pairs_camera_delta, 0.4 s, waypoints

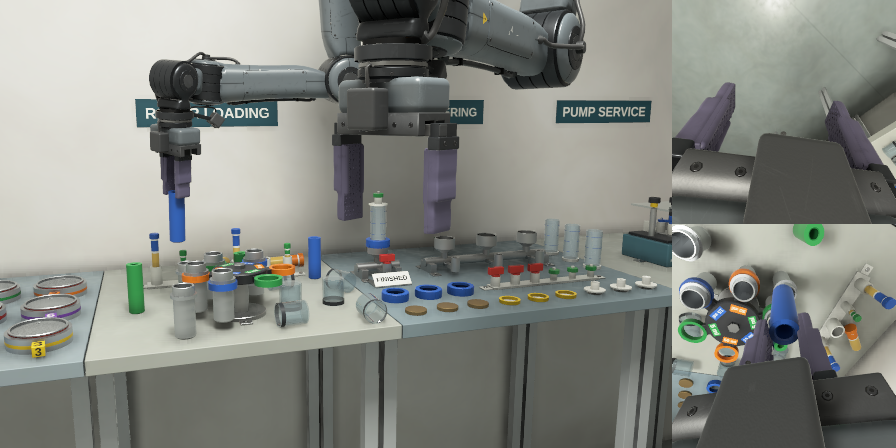R -309 -67 1196, -5 96 28, -77 -22 60, 29. L 52 -11 583, 0 98 18, -72 -12 68, 94. Base. Camera 394, 0 -98 -18

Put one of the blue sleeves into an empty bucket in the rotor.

R: position x=+99 y=+39 z=-85 rotation rx=-6.2 ry=+13.2 rz=-0.1 grip=-5 | L: position x=+0 y=+0 z=+0
